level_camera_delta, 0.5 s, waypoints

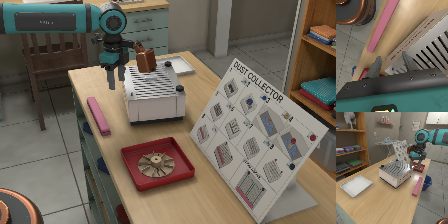R -171 626 1173, 1 100 0, 39 -1 92, 56. Camera 775, 0 54 84, 100 -1 0

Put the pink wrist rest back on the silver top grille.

R422533499500588500500
